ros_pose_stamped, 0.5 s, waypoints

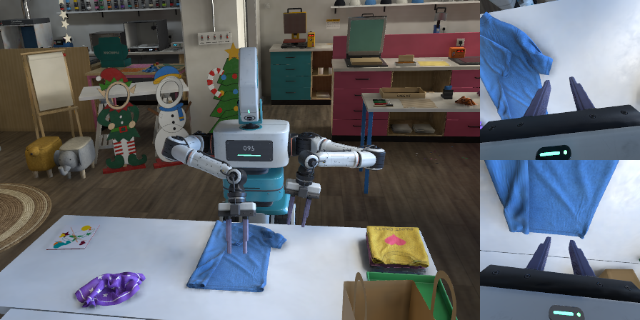R 599 12 874, 48 4 -88, 1 100 5, 44. L 384 209 876, 9 -17 -98, -5 98 -17, 46. Base. Camera 1928 264 1725, -92 -16 -35, -15 99 -4
right_pose: {position: {x: 0.5991, y: 0.0121, z: 0.8742}, orientation: {x: 0.011, y: 0.968, z: 0.025, w: 0.249}}
right_gripper: {position: 0.0439}
left_pose: {position: {x: 0.3840, y: 0.2094, z: 0.8758}, orientation: {x: -0.030, y: 0.995, z: -0.087, w: 0.041}}
left_gripper: {position: 0.0459}
base: {forward: 0.0000, left: 0.0000, turn_left: 0.000}

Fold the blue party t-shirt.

right_pose: {position: {x: 0.6389, y: 0.0994, z: 0.8389}, orientation: {x: 0.006, y: 0.954, z: -0.008, w: 0.299}}
right_gripper: {position: 0.0409}
left_pose: {position: {x: 0.3570, y: 0.1987, z: 0.8494}, orientation: {x: -0.031, y: 0.995, z: -0.090, w: 0.031}}
left_gripper: {position: 0.0429}
